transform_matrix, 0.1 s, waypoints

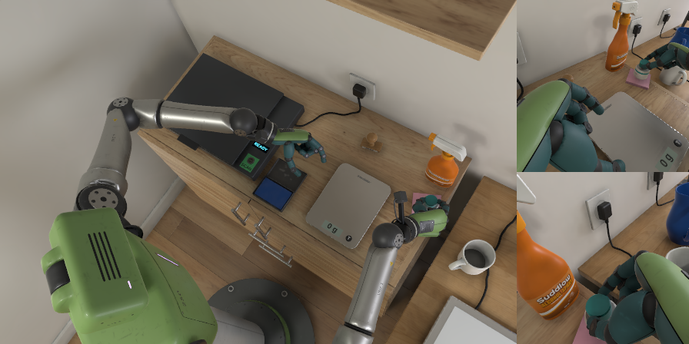R 736 -117 71, 51 50 -71, 70 -71 1, 15, tips 15 26 124, 15 68 125, 7 45 63, -10 43 56, -22 42 51. L 531 139 155, -9 -68 -73, -99 13 0, 42, tips 15 -7 124, 15 -86 125, 6 -44 74, -10 -40 66, -21 -39 59. Camera 332 -338 1350, 6 42 -91, 81 -55 -20
right matrix: 0.499 0.703 0.506 0.736 0.499 -0.711 0.495 -0.117 0.708 0.006 -0.706 0.071; gripper: 0.015; thumb: 0.015 0.026 0.124; index: 0.015 0.068 0.125; middle: 0.007 0.045 0.063; ring: -0.010 0.043 0.056; little: -0.022 0.042 0.051
left matrix: -0.098 -0.991 -0.087 0.531 -0.726 0.131 -0.675 0.139 0.681 -0.003 -0.732 0.155; gripper: 0.042; thumb: 0.015 -0.007 0.124; index: 0.015 -0.086 0.125; middle: 0.006 -0.044 0.074; ring: -0.010 -0.040 0.066; little: -0.021 -0.039 0.059

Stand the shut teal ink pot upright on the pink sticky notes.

right matrix: 0.499 0.703 0.506 0.732 0.500 -0.711 0.495 -0.112 0.708 0.006 -0.706 0.069; gripper: 0.001; thumb: 0.015 0.038 0.121; index: 0.016 0.055 0.122; ring: -0.010 0.043 0.055; little: -0.021 0.040 0.052
left matrix: -0.097 -0.991 -0.087 0.532 -0.726 0.131 -0.675 0.139 0.681 -0.002 -0.732 0.155; thumb: 0.015 -0.008 0.124; middle: 0.006 -0.043 0.073; ring: -0.010 -0.040 0.065; little: -0.021 -0.039 0.058
